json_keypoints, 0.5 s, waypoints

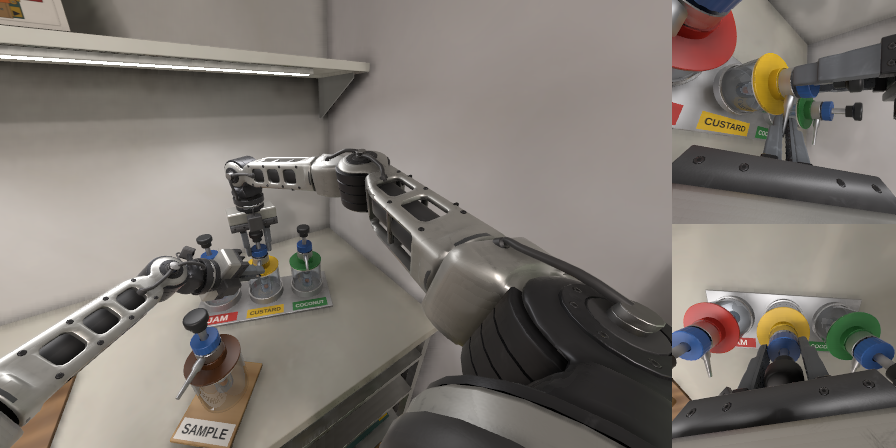R 588 -296 1025, 0 0 -100, -32 -95 0, 41. L 538 -256 997, 13 -83 -54, -37 -54 75, 7. Base. Head -48 29. Camera 101 -67 1371, 59 -65 -48, -74 -67 0
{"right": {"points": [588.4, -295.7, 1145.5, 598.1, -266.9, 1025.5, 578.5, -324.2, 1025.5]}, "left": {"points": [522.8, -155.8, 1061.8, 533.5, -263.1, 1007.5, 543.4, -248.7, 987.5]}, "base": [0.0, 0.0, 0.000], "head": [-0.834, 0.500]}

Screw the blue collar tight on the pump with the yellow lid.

{"right": {"points": [588.2, -295.7, 1144.2, 613.4, -291.9, 1024.2, 563.2, -299.1, 1024.2]}, "left": {"points": [523.2, -155.9, 1061.6, 534.9, -261.4, 1004.6, 542.4, -250.3, 989.3]}, "base": [0.0, 0.1, 0.000]}
